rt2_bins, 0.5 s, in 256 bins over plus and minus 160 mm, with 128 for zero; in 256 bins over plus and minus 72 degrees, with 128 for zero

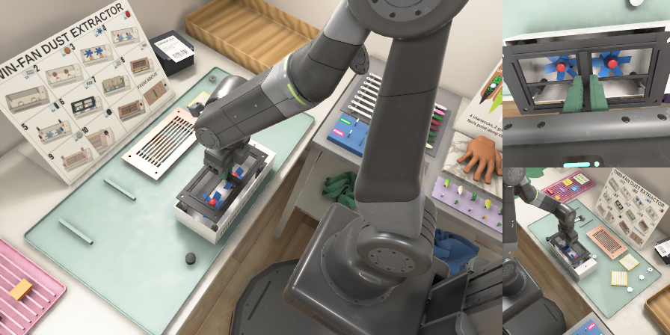R 419 -16 125, 0 0 -100, -1 -100 0, 9. Base. Camera 205 380 790, 21 -54 -82, -85 -51 12

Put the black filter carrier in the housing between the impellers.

0 129 128 113 128 128 128 255 128 128 128
